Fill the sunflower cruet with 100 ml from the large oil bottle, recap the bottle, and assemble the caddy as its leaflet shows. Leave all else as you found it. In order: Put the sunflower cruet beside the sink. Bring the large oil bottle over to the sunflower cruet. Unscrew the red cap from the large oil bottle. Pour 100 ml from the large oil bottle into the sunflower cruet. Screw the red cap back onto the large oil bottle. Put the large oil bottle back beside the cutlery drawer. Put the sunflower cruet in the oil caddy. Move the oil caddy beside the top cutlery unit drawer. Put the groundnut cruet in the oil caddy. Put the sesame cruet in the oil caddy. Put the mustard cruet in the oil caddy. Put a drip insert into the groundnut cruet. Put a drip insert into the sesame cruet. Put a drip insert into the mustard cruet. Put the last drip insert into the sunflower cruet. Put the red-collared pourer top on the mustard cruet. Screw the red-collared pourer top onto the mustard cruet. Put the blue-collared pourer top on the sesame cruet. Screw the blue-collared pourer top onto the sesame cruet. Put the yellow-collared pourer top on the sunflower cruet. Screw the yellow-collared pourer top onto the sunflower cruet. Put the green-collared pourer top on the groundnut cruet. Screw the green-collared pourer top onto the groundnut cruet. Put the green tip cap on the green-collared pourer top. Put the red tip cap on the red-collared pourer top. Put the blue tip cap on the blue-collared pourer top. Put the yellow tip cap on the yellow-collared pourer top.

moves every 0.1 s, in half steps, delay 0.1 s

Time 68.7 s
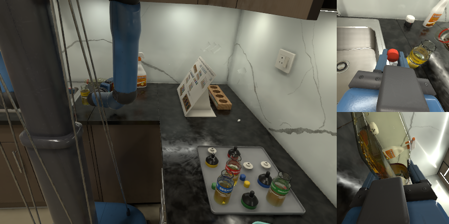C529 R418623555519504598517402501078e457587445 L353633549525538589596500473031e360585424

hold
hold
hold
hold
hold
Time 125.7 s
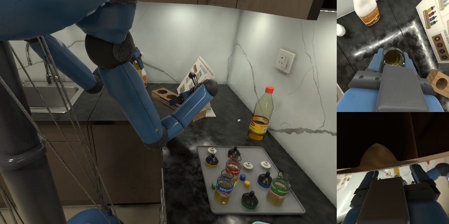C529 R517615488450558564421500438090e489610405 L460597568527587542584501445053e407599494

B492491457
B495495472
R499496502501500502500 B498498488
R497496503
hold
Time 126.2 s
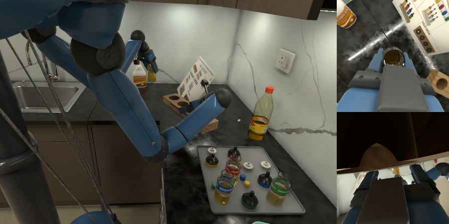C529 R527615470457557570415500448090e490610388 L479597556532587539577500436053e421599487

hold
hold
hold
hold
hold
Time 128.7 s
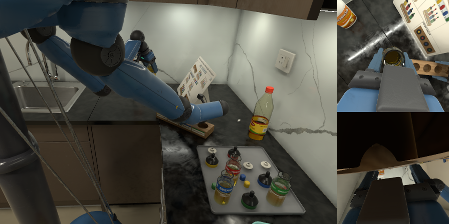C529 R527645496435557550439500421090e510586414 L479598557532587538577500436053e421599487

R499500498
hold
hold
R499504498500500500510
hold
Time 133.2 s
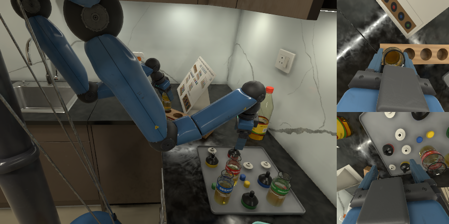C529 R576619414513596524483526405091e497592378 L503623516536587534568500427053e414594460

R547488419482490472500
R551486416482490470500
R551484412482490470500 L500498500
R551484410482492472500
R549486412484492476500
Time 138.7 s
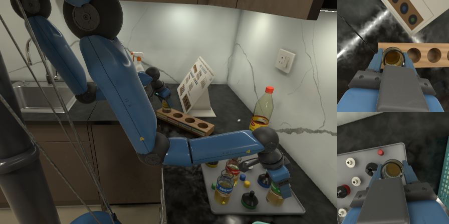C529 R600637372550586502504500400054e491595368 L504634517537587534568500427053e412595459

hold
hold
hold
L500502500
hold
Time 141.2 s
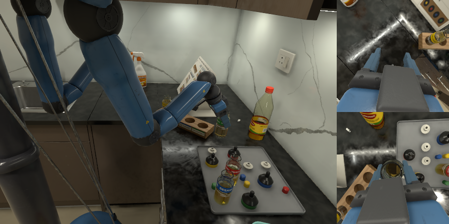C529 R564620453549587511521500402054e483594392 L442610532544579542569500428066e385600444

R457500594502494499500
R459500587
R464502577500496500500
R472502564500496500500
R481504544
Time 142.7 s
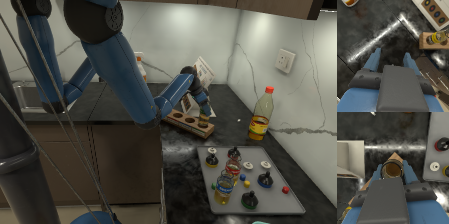C529 R551626479548587513526500403054e482589404 L442610532544579542569500428066e385600444

R497532499
R497530499
R498526501
R500520500
R499514498
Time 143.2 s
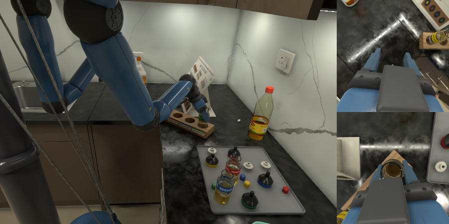C529 R551634479549586514526501403054e482590403 L442610532544579542569500428066e385600444

R497506499
hold
hold
hold
R500504500501500502512
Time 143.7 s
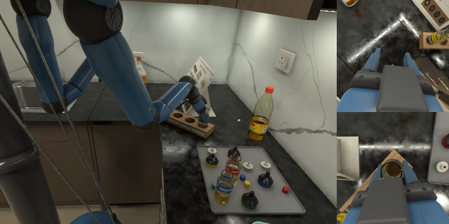C529 R551635479549586514526501403054e481590403 L442610532544579542569500428066e385600444

hold
hold
hold
hold
hold
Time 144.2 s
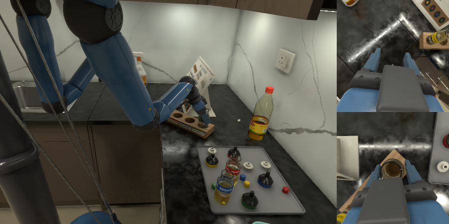C529 R551635479548586514526501403066e482590403 L442610532544579542569500428066e384600444

R499484498
R499456498
R499430498
R499412496498502501500
R500412479499504503500
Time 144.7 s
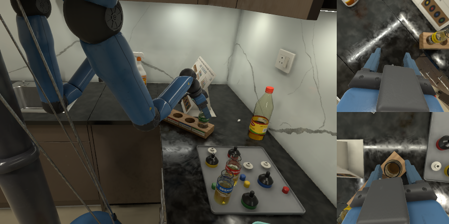C529 R551621479548587514526501403066e482589404 L442610532544579542569500428066e384600444

R502420453499504504500
R502444428499504504500
R502474409499506503500
R501494399499506503504
R501502394499506504500
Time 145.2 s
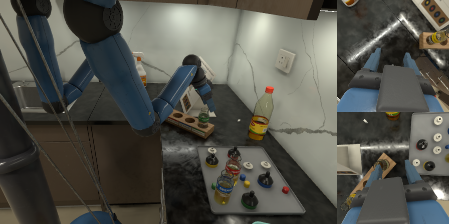C529 R551609461546588512522502402066e482592398 L442610532544579542569500428066e385600444

R501506394497506505509
R502506396497506505500
R500506397497506505514
R500506397497508503500
R502506396499508503505
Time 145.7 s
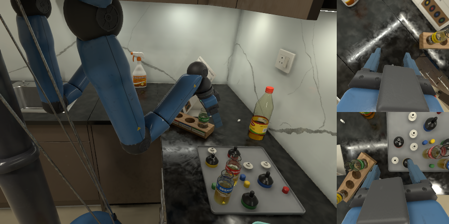C529 R551610432543590509517502401080e476598383 L442610532544579542569500428066e385600444

R502506396499506504500
R500506397497506505505
R500504397497506503500
R500504397499506503500
R501506399499506503500
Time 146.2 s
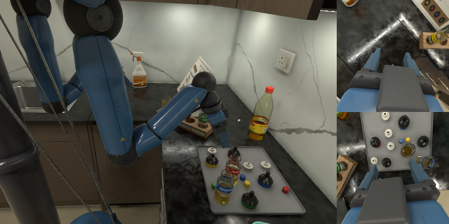C529 R552611401540592506511502401090e466600370 L442610532544579542569500428066e385600444

R501506401497506503500
R501504405497506503500
R502504415499504503500
R500508430499504503500
R502512453
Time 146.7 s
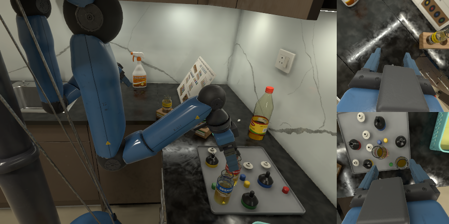C529 R552613376537593503506501400090e462600367 L442610532544579542569500428066e384600444

R501514477
R501514489
R500510494
R499506496
R499504498
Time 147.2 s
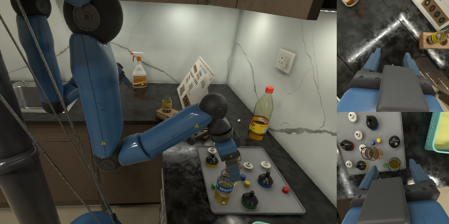C529 R552616372537593503506501400090e460600367 L442610532544579542569500428066e384600444

hold
hold
hold
R500524500
R502550499
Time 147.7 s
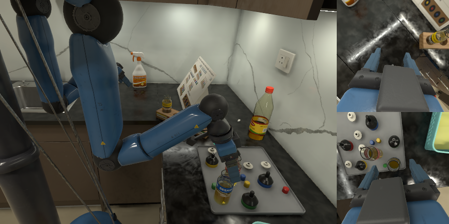C529 R552617372538593503506500400090e460600367 L442610532544579542569500428066e384600444

R500560500
R500558500
R500550500
R497542499
R500532500
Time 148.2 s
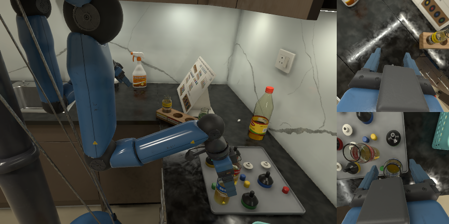C529 R552632372537593503506500400090e454600367 L442610532544579542569500428066e385600444

R500522500
R498512501498500501500
hold
R500500500
R499500498500500500460
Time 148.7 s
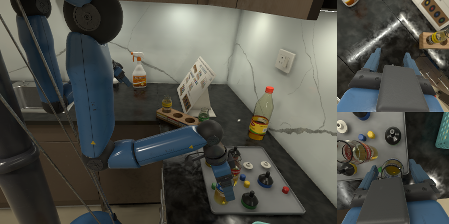C529 R552637372537593502506500400090e452600367 L442610532544579542569500428066e385600444

R500500500500500500460
R500498500500500500460
hold
R500500500500500500460
R500500500
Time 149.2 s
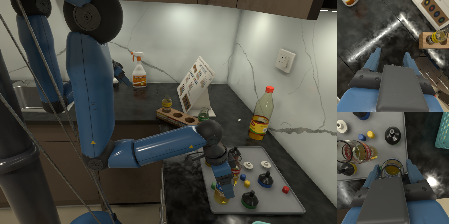C529 R552637372537593502506500400059e452600367 L442610532544579542569500428066e384600444

hold
hold
hold
R500500500500500500493
R500500500500500500504
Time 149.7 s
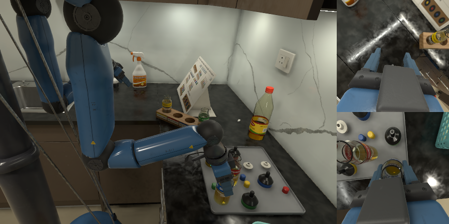C529 R552637372537593502506500400053e452600367 L442610532544579542569500428066e384600444

hold
hold
hold
hold
hold
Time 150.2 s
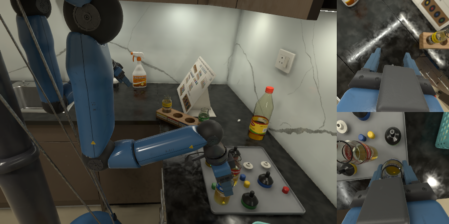C529 R552637372537593502506500400053e452600367 L442610532544579542569500428066e384600444

R500470500
R499440504
R495420523
R490418545500498500500
R481440571
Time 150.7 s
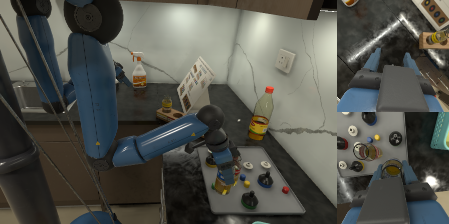C529 R551624376537593502506500400053e455600367 L442610532544579542569500428066e385600444

R476468594502498499500
R475488603502496499500
R475498605
R473502605500496500500
R473500605
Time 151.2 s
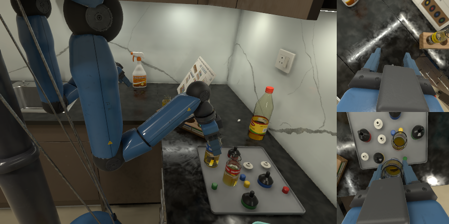C529 R545618402537593502508499400053e460600367 L442610532544579542569500428066e384600444

R473500605502496499500
R473500605
R473500605502496499500
R475500605
R480500605501496502500
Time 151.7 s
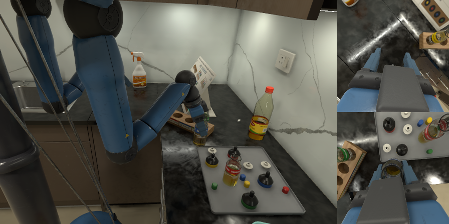C529 R537618431538593504511499401053e467600374 L442610532544579542569500428066e385600444

R484500606
R489500609502496499500
R495500609
R497500608502496499500
R499500608
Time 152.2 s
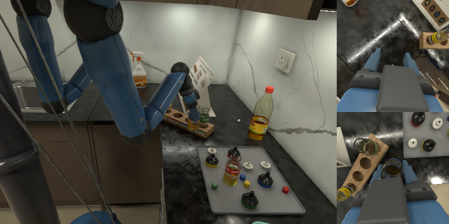C529 R534619461537593504514499401053e475596392 L442610532544579542569500428066e384600444

R501500605
R502500598500498500500
R501502582
R500502563502498499500
R500506540
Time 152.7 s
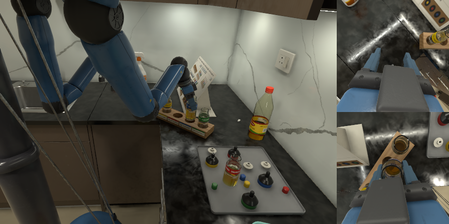C529 R535620486537593505515499401053e480586412 L442610532544579542569500428066e384600444

R500510521
R501508508
R501504504
R501502502
R501500502
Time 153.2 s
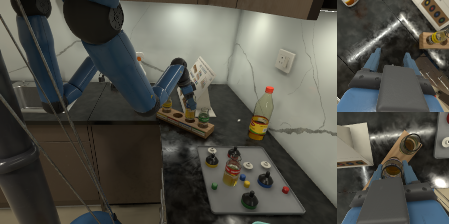C529 R535623491537593506516500401053e481583416 L442610532544579542569500428066e384600444

hold
hold
hold
R500510500
R502522499
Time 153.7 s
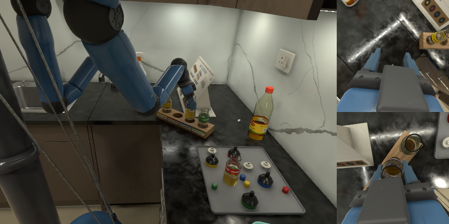C529 R535623491537593506516500401053e481583416 L442610532544579542569500428066e384600444

R502530499500498500500
R500532500
R500530500
R500524500
R497518499
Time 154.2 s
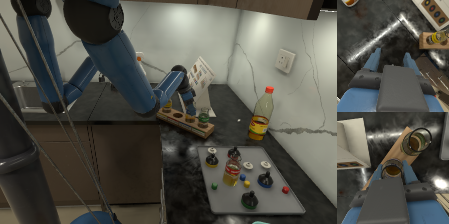C529 R535632491537593506517499401053e481584415 L442610532544579542569500428066e385600444

R497514499
hold
R500502500
hold
hold
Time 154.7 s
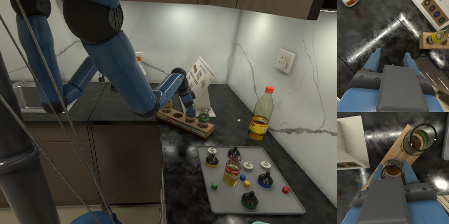C529 R535635491537593506517500401053e481584415 L442610532544579542569500428066e384600444

R500504500501500502513 L500500500
hold
R500504500500500500500
hold
hold
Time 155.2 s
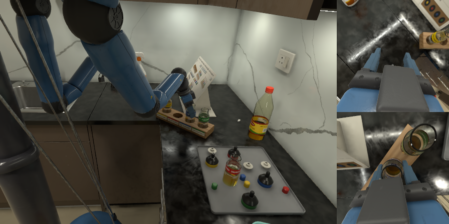C529 R535635491537593506517500401053e481584415 L442610532544579542569500428066e384600444

hold
hold
hold
hold
hold
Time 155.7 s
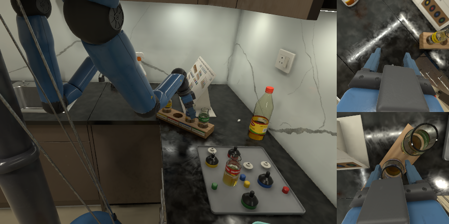C529 R535635492537593506517500401066e481584415 L442610532544579542569500428066e384600444

R499482498
R499452498
R499424498
R503406495
R508408474499500498500
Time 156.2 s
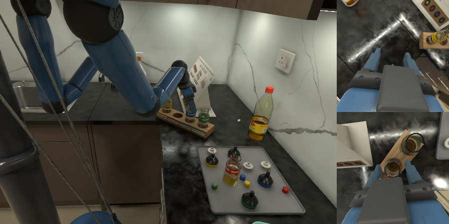C529 R535623491537593506517500401066e481584415 L442610532544579542569500428066e384600444

R517426444501498496500
R525454416
R530482400499498496500
R533502395499498496505
R533510395501498496500
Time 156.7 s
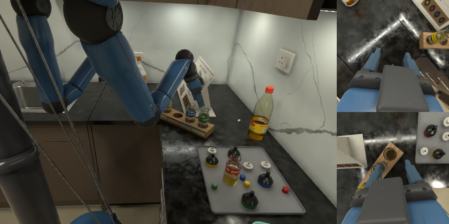C529 R541609472540591508519500402066e482588406 L442610532544579542569500428066e384600444

R531510395501498496511
R532510397499498496500
R532510397501498496505
R531510395500498494500
R531508395500498494506
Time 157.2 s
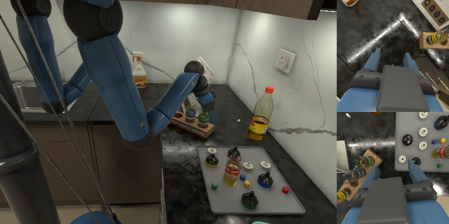C529 R550612442543590510521501402082e478596387 L442610532544579542569500428066e385600444

R532508397
R532508397499500496500
R532508397498498494500
R530508400501498496500
R529508402501500496500
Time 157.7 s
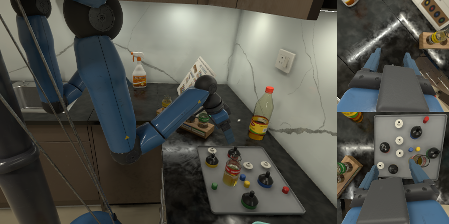C529 R559614413546588512523500403088e471600373 L442610532544579542569500428066e384600444

R526510412
R521510428499500498500
R516512451
R508516474499500498500
R503516489
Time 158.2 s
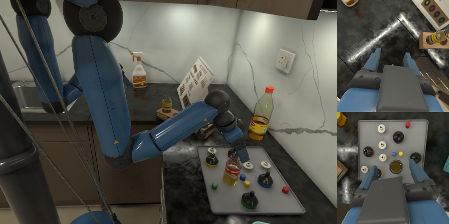C529 R565618394548587512524501403088e466600369 L442610532544579542569500428066e384600444

R502510493
R501506496
hold
hold
R500500500
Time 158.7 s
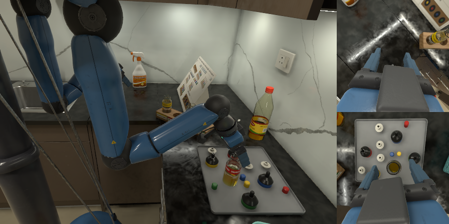C529 R565620393548587512524500403088e465600368 L442610532544579542569500428066e384600444

hold
hold
hold
R501522502
R501542502
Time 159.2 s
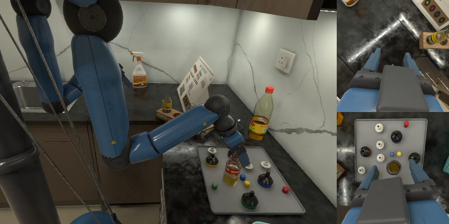C529 R565620393549587512524500403088e465600368 L442610532544579542569500428066e384600444

R501550502
R501548502
R500540500
R499532498
R500526500
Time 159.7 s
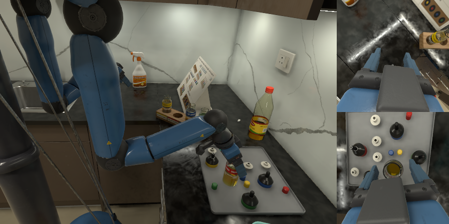C529 R565634393548587512524500403088e461600367 L442610532544579542569500428066e384600444

R498520501
R498510501
hold
hold
R500500500500500500460
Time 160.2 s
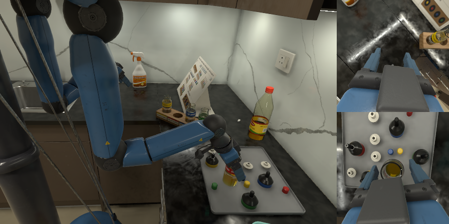C529 R565637393548587512524500403088e461600367 L442610532544579542569500428066e384600444

hold
hold
R499498498
hold
hold
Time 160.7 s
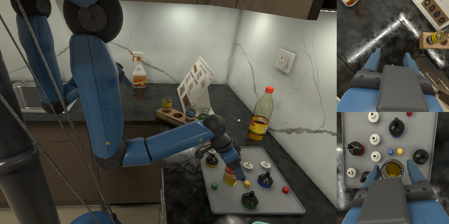C529 R565636393548587512524500403062e461600367 L442610532544579542569500428066e384600444

hold
hold
hold
R500500500500500500493
hold
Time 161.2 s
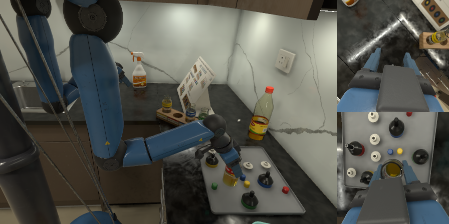C529 R565636393549587512524500403054e461600367 L442610532544579542569500428066e384600444

hold
hold
hold
hold
hold
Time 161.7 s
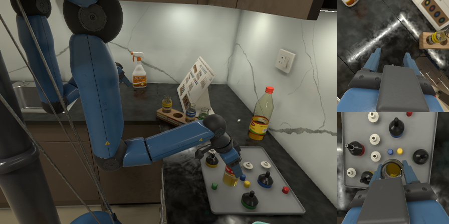C529 R565636393549587512524500403054e461600367 L442610532544579542569500428066e384600444

R499472503
R495444510500498500500
R488430533500494500500
R477430558500494500500
R468444578500492500500
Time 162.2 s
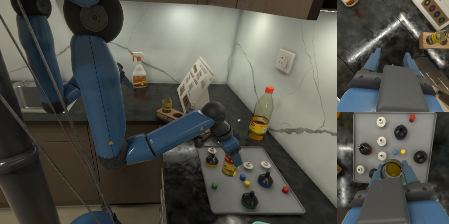C529 R563625398548587513526500404054e462600368 L442610532544579542569500428066e385600444

R464460590500490500500
R463468594502490499504
R462470596502490499500
R461472595500490500500
R461472595500488500500
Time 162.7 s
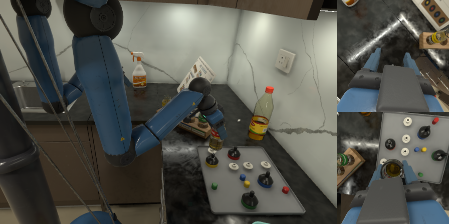C529 R553615423547587517535500406054e467600371 L442610532544579542569500428066e384600444

R461474595502488499500
R461474595502488499500
R461472595500488500500
R461472595501488502500
R461472595502486499500
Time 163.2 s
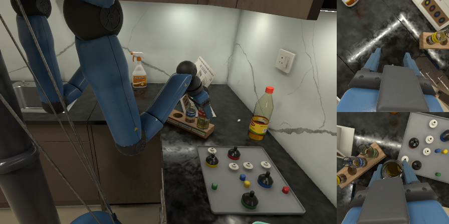C529 R542608450545587522545499411054e472598382 L442610532544579542569500428066e384600444

R459472595502486499500
R459472593500488500500
R461472593500488500500
R461472593501488502500
R461472593501488502500
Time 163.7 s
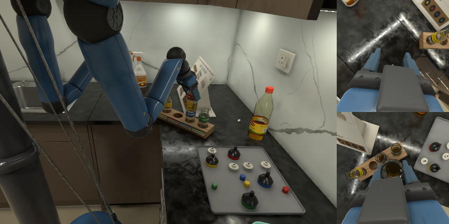C529 R531601476542587527555499417054e476593398 L442610532544579542569500428066e384600444

R461474593502488499500
R463482592502490499500
R464512583500490500500
R470544569500490500500
R481572540502490499500
